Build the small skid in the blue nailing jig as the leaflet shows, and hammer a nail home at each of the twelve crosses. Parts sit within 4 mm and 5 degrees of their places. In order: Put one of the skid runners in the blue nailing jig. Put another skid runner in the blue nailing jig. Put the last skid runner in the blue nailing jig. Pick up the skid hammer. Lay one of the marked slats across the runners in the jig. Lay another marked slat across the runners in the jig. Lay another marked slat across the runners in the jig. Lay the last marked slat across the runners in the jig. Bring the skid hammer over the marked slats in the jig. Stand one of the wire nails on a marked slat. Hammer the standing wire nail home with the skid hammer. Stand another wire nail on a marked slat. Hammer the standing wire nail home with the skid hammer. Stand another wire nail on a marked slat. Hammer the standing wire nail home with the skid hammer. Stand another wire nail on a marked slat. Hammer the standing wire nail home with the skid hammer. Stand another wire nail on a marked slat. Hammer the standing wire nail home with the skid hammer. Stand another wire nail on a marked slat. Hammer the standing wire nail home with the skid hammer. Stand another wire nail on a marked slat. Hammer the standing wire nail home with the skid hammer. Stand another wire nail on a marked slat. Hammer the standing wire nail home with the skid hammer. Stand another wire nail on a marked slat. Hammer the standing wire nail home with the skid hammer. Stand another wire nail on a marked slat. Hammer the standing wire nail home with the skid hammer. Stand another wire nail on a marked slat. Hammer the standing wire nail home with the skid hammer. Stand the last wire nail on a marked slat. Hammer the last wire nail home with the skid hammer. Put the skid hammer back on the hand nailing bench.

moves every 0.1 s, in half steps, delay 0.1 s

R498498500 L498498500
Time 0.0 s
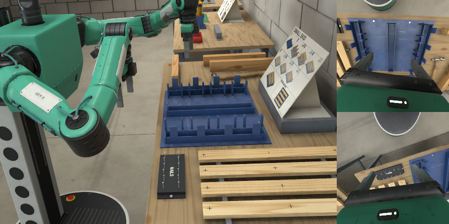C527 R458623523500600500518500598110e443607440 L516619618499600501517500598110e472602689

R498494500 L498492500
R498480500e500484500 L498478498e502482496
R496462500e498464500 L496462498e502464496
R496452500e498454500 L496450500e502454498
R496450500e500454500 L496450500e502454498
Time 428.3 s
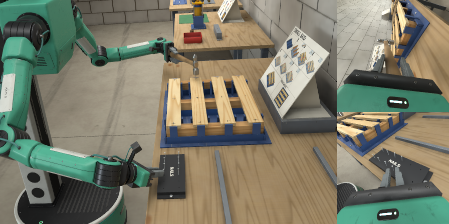C527 R484678494565545561568500427014e364646499 L503652719540503408498600503035e391658753

L494414498480500489500e512504488
L494492500
hold
L498496502494500498500
hold
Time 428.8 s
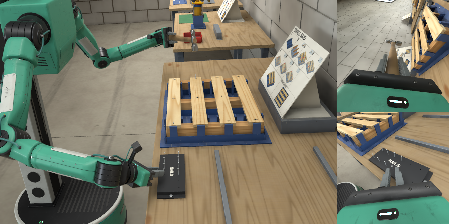C527 R485679494565545561568500427014e364647499 L503629719539483410507598484032e393659751

L496494500492500496500
L492490500490500494500
L496572502514500506500
L502724506561500526500
L500672508547500521500
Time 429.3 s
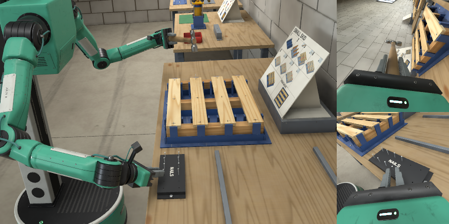C527 R484679494565545561568500427014e364647499 L503634719539486409506599488032e392659751

L496406500468500487500e508506486
L498376496474498489500e506496502
L500592502538500515500e495478532
L498642506541500521500e493486524
L496410504472500489500e510508484
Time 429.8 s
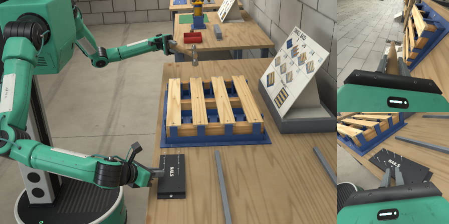C527 R484679494565545561568500427014e364646499 L503650718540503408499600503032e390657754

L498380498470500487500e510508486
L500596504540500517500e499484524
L496640506545500521500e493488522
L496408504474500489500e508510482
R500498502 L496296496445500475500e519516467
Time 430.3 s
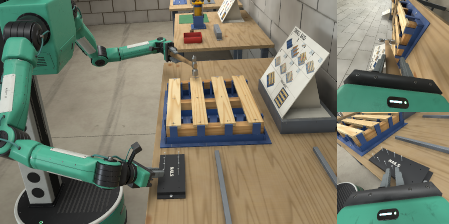C527 R484679494565545561568500427014e364646499 L503656720539508408497600508041e390657754

L494364496468500485500
L492460500488500494500
hold
hold
hold
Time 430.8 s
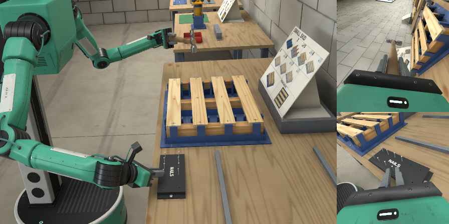C527 R485679494565545561568500427014e364646499 L503630719539483410507598484032e392659751

L498494500492500496500
L498496500
L498498502492500496500
L498496502492500496500
hold
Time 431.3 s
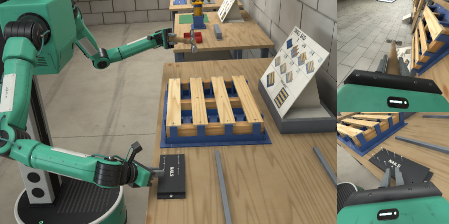C527 R485679494565545561568500427014e364646499 L503630719539482410507598483032e392659750

hold
L502496502494500498500
L506522504500502504500
L508652506539500519500
L504742510565498528500
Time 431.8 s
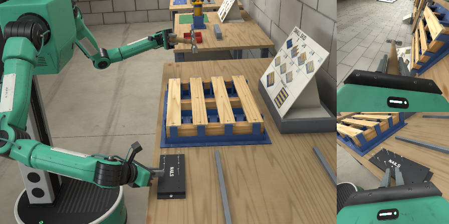C527 R484679494565545561568500427014e364646499 L504632719539483409506599484032e393659750

L498554504510498506500e494492514
L494344494456500483500e510506488
L498466498502500500500e502490514
L498658508553500521500e497480532
L496552506514500508500e496496508
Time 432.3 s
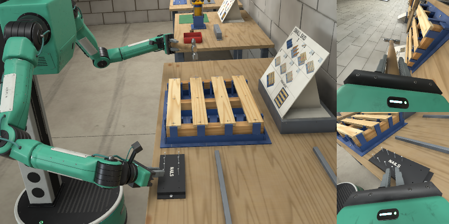C527 R485679494565545561568500427014e364646499 L505644719540494409502600494033e392657753

L494344498456500483500e511514476
L498468496498500500500e502496502
L498658506551500521500e497480528
L494554506512500506500e496498506
L494320498447500477500e513518470
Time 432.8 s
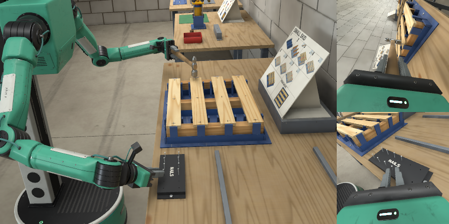C527 R484679494565545561568500427014e364646499 L505657720540508409496600506041e392656754

L494314492453500479500e517514474
L492410498480500489500e514504486
Le504504494
L498496504496500498500e506502496
L498498502e506502494
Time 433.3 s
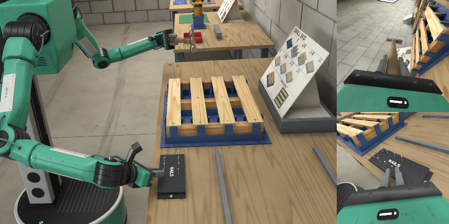C527 R485679494565545561568500427014e364646499 L504631719539480410507598482032e393659750

Le506502492
Le506504490
Le506506490
Le508504490
L506494504e516502490
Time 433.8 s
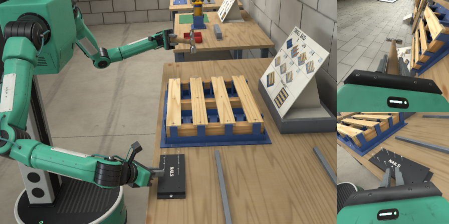C527 R485679494565545561568500427014e364646499 L504631719539481410506598482032e393659751

L514520506502500500500e520496495
L512652506540500515500e501486520
L502744510567498526500e489484530
L494552504510498504500e494502502
L494348492460500485500e509512480
